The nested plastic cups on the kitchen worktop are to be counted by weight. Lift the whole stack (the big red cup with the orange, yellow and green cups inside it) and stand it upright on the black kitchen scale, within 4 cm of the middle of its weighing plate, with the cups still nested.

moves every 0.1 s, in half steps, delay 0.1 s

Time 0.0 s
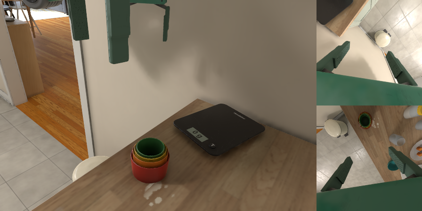C531 R481524327500600500562500422104e392488345 L493544419501600498401502514104e410518448

hold
L498502489497496499500
L495504470492492498500
Re500498500 L490508444486484497500e501528502
L487512422481478496500
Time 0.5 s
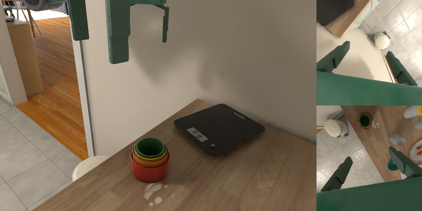C531 R481524327500600500562500422104e392488345 L492544416502600495401503510104e410520448

L486518409478474495500
L487518403475472495500
L488520405475472495500
L486522406475472495500
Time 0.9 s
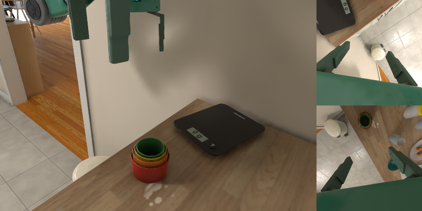C531 R481524327500600500562500422104e392488345 L490548396509597479401507489104e412533448

L489526407477472494500e488532510
L491530406474470493500
L493534409474470493500
L497536411475470495500
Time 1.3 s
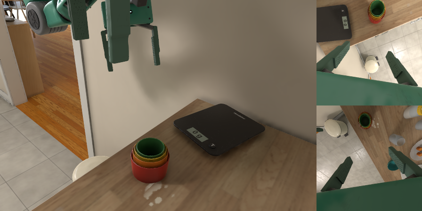C531 R481524327500600500562500422104e392488345 L488554377520592466406509468104e410540449

L499540415475472495500
L503546417472472494500
L505554425474472493500
L512560430475470495500
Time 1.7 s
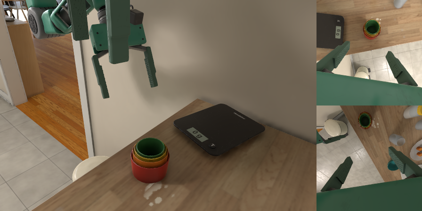C531 R481524327500600500562500422104e392488345 L489562360531584456414505450104e408543452

L514560445478474495500
L516554463482480495500
L512538482488486496500
L510522493493492497500
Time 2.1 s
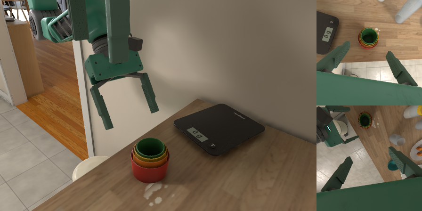C531 R481524327500600500562500422104e392488345 L492572352540578451422500437104e407545453

L504510499
hold
hold
hold
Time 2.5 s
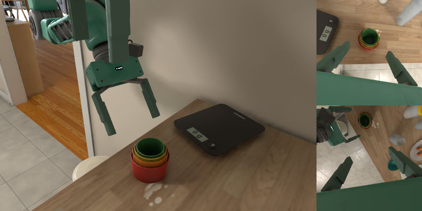C531 R481524327500600500562500422104e392488345 L492573351541577451423500436104e407545454

hold
L509518489
L521538477
L534556464
L537564459
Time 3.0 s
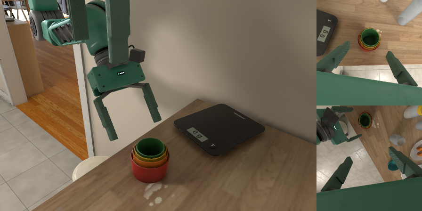C531 R481524327500600500562500422104e392488345 L495578349541577451423500436104e410545451

L534562461
L528552467500500500492
L521538477
L513524484
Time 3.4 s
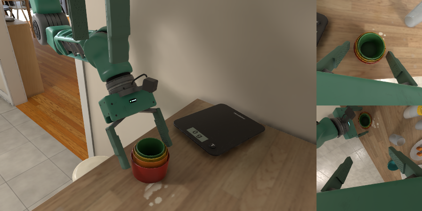C531 R481524327500600500562500422104e392488345 L501590341541577451423500436104e415546444

L506512491
hold
L500502500
L499500503500500500478
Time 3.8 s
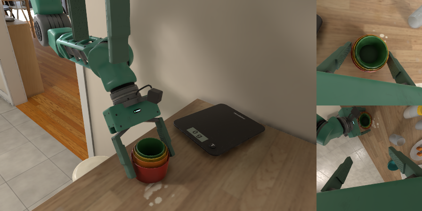C531 R481524327500600500562500422104e392488345 L503592340541577451423500436096e416546443

hold
L500500500
hold
hold
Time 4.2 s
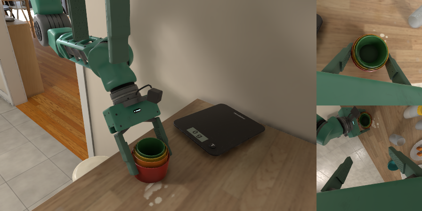C531 R481524327500600500562500422104e392488345 L503592340541577451423500436081e416546443

hold
L500498500
L500488500
L500476500
L500458500
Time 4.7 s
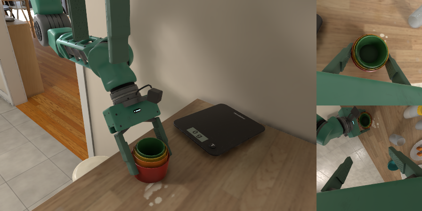C531 R481524327500600500562500422104e392488345 L503591340541577451423500436081e416546443

L500450500
L500464500
hold
L500498500
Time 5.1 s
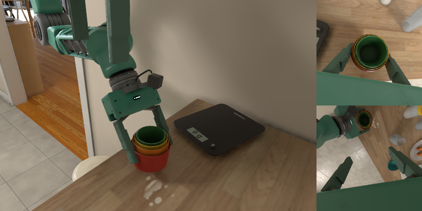C531 R481524327500600500562500422104e392488345 L503583340541577451423500436081e416546443

hold
hold
hold
L515486512500496500500
L531472525500490500500
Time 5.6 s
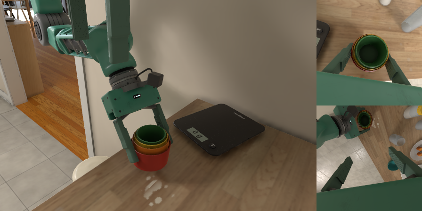C531 R481524327500600500562500422104e392488345 L503583341541577451423500436081e416546443

L552464540500486500500
L565470551500484500500
L577476562500482500500
L581482569500482500500
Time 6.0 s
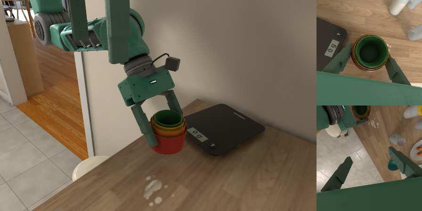C531 R481524327500600500562500422104e392488345 L513577349545577455429500429081e417545442

L584490569500480500500
L584496569500480500500
L585502571502480499500
L585506571502480499500
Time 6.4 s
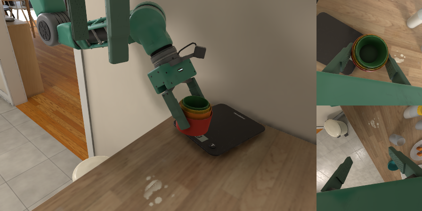C531 R481524327500600500562500422104e392488345 L531575364551577462440499420081e422544441

L585514571502480499500
L583520568499480498500
L574528561499482498500
L561534553500484500500
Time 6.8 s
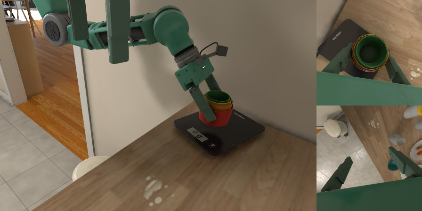C531 R481524327500600500562500422104e392488345 L548579378556577469451500413081e428544439

L542540539502486499500
L528538525502490499500
L513530513500494500500
L506518506500496500500
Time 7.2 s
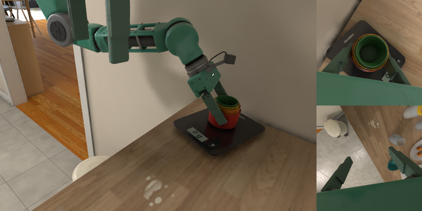C531 R481524327500600500562500422104e392488345 L554587384558577473458500409081e431544439

hold
L499504498
hold
hold
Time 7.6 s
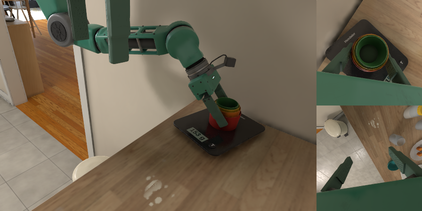C531 R481524327500600500562500422104e392488345 L554587384558577474459500409081e431544439

hold
L500502500500500500523
hold
hold
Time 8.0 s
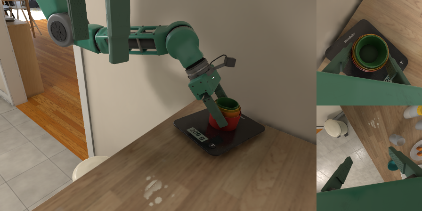C531 R481524327500600500562500422104e392488345 L554587384558577474459500409081e431544439

hold
hold
hold
hold
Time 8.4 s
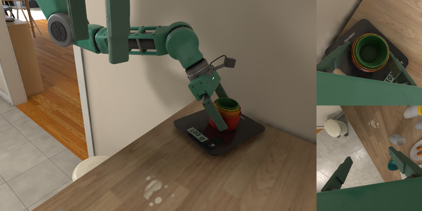C531 R481524327500600500562500422104e392488345 L554588384558577474459500409104e431544439

hold
L494492502
L486478507
L473460513
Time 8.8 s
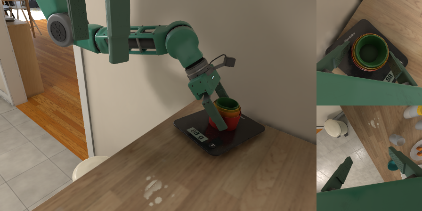C531 R481524327500600500562500422104e392488345 L553586384558577474459500409104e430544440

L462440518
L457426519
L460418519
L465418516
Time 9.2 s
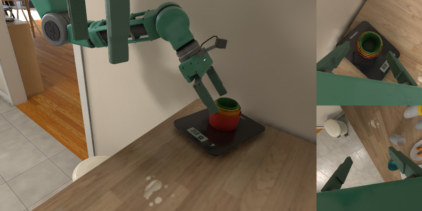C531 R481524327500600500562500422104e392488345 L545573388559577474459500409104e424544442

L471418514
L476428511
L484440508
L491464504
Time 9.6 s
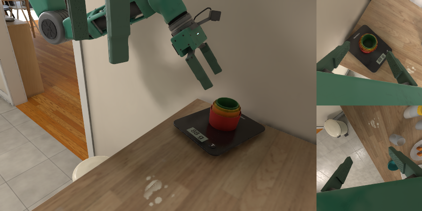C531 R481524327500600500562500422104e392488345 L540558390559577474459500409104e422543443

L498484501
L500496500
hold
hold
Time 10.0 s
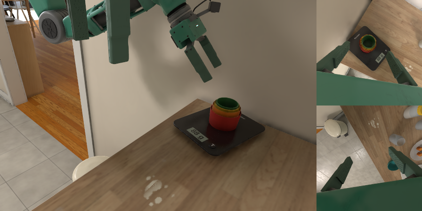C531 R481524327500600500562500422104e392488345 L540556390558577474459500409104e423543443

hold
hold
hold
hold
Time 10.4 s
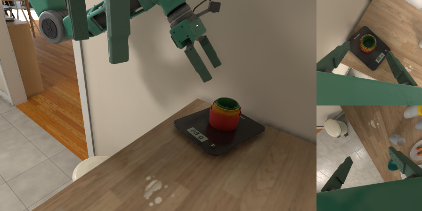C531 R481524327500600500562500422104e392488345 L540556390558577474459500409104e423543443

hold
hold
hold
hold
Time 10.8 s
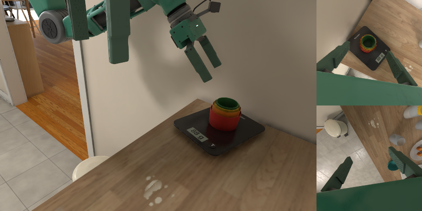C531 R481524327500600500562500422104e392488345 L540556390558577474459500409104e423543443

done
